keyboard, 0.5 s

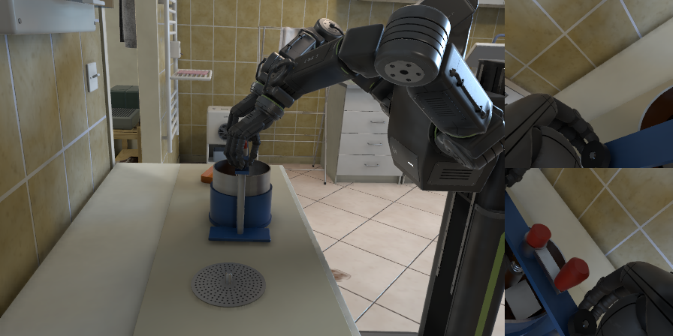R -11 277 1055, 2 100 1, -93 2 -38, 21, tips 12 24 104, 18 57 106, 3 57 105, -10 52 103, -23 53 92. L -9 278 857, 1 100 1, 93 -2 37, 20, tips 11 -23 104, 18 -56 105, 3 -55 104, -10 -52 102, -23 -53 92. Base. Camera 1275, 1 32 95, 100 -4 0

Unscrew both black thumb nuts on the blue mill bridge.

R> a1 w1 q10 z6 thumb -1 -17 4 index 0 14 2 middle 0 7 1 ring 0 5 0 little 0 4 0 L> a1 r1 q10 z5 thumb -5 17 4 index 0 -13 3 middle -1 -7 2 ring 0 -3 0 little 0 -4 0
